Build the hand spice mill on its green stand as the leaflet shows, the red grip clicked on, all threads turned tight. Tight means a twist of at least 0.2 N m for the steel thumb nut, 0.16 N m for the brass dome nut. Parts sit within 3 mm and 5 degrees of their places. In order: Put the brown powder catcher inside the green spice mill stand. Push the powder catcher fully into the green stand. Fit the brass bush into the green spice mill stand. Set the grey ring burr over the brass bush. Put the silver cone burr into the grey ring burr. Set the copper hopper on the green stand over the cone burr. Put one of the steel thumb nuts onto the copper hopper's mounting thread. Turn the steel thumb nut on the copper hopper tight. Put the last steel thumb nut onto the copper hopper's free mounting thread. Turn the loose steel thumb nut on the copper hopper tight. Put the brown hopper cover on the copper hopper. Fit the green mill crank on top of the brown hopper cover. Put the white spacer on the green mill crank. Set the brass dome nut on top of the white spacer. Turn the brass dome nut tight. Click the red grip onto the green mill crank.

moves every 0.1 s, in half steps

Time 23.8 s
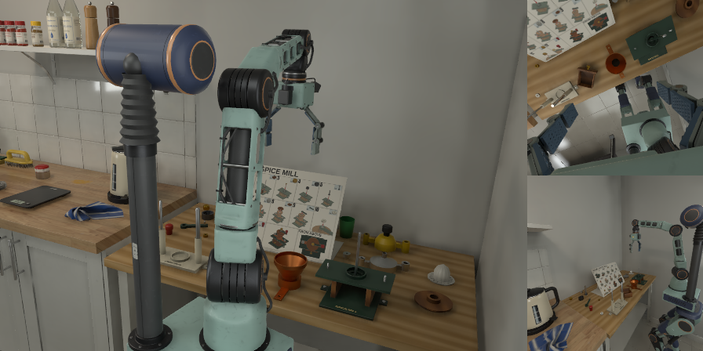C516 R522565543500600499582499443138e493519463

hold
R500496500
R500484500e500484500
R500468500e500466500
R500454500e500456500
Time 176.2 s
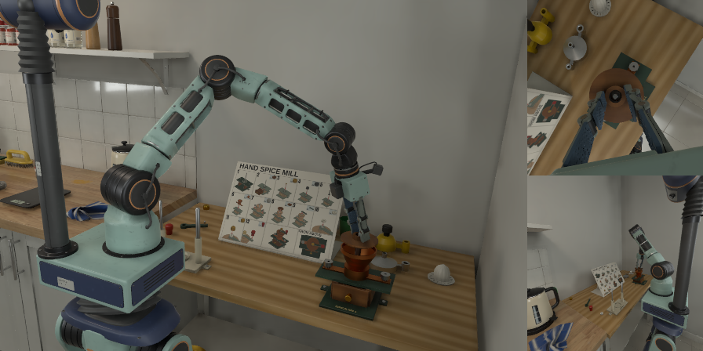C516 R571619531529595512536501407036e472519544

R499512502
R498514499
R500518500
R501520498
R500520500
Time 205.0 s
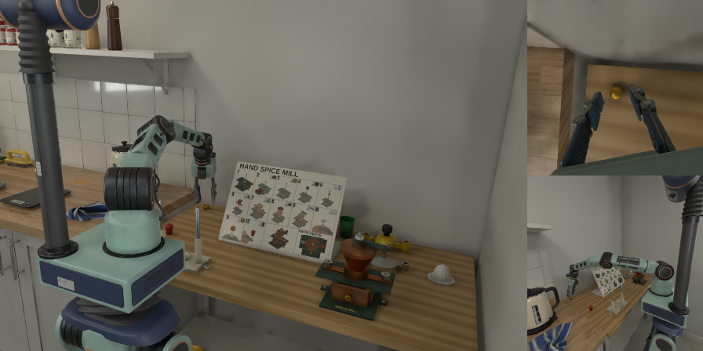C516 R445656693503595531600500492048e419567590

hold
R502502501
R502516501
R500532500
R499538502
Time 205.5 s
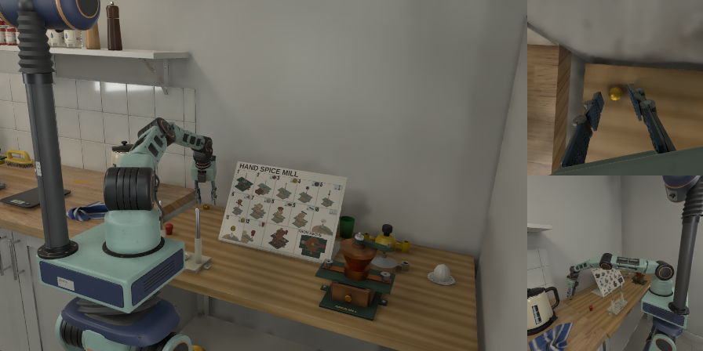C516 R445661693503595531600500492048e419569590

R499532502e499526504
R500518500
hold
R500500500
hold
R500500500500500500460
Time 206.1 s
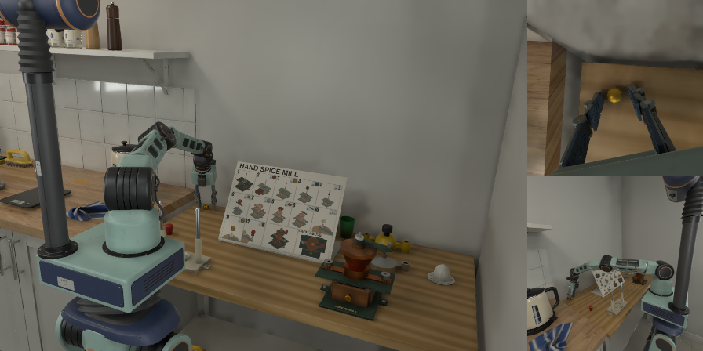C516 R445664693503595531600500492048e419573591

R500500500500500500460
R500500500500500500460
R500500500500500500460
hold
hold
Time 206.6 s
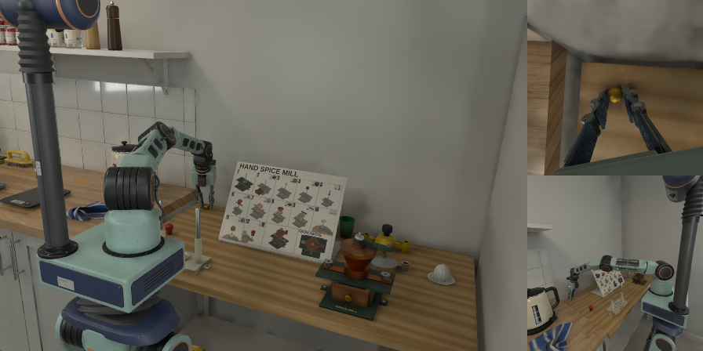C516 R445664693503595531600500492027e419573591

hold
hold
R501478498
R501456492500498500500
R504436470498494499500
R508434442496490499500
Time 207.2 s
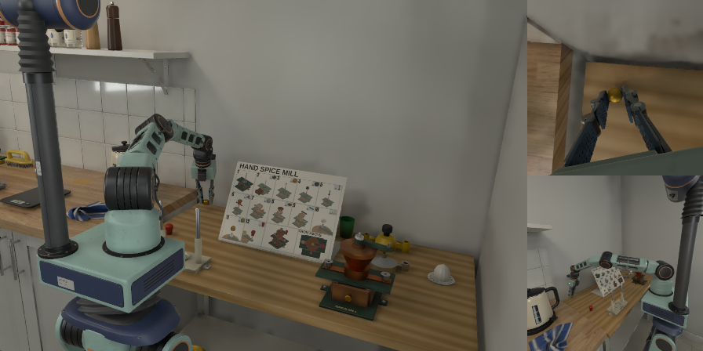C516 R445656690502595531600500494027e416563589

R513430416495486496500
R518430394493482496500e470382450
R521434385493480496500
R525440384493480496500
R532444382490480497500
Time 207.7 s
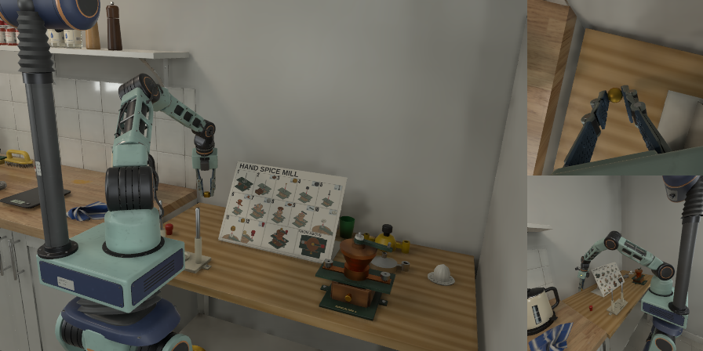C516 R450638663500596528599497511027e411531575

R538446384490480497500
R543448388492482498500
R549450388494482498500e524434434
R559454391494482498500
R567458391494482498500
